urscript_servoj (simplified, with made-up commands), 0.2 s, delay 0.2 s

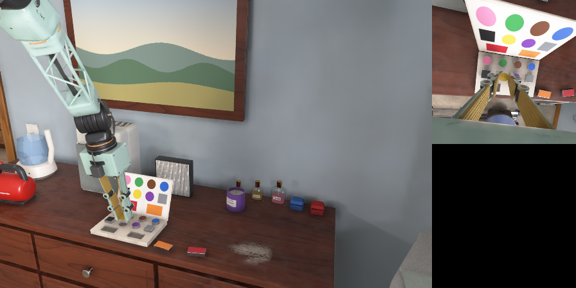R joints -12 43 98 -15 33 25, 865 131 64, 14 -11 -98, -1 -99 11, 26. Torso joints 149. Camera 13 -477 660, 89 30 -33, 32 -95 1
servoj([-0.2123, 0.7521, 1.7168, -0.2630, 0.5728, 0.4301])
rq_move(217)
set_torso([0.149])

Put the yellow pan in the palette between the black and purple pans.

servoj([-0.2148, 0.7618, 1.7130, -0.2450, 0.5670, 0.4198])
rq_move(228)
